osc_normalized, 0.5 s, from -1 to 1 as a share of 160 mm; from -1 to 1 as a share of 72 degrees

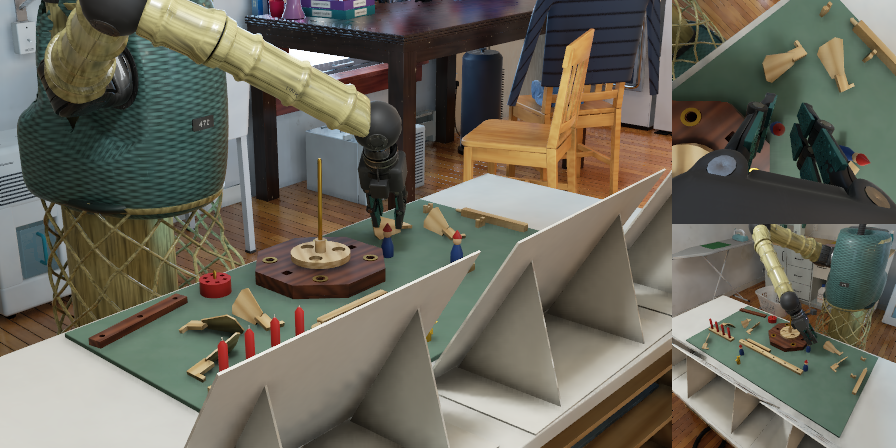R 696 15 95, -22 45 -87, 90 44 0, 30. Base. Camera 1743 -1377 702, -61 72 -34, 77 64 -2

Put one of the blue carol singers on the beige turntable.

[0.000, 0.001, -0.225, 0.000, 0.000, 0.000, 0.46, 0.000, 0.000, 0.000]
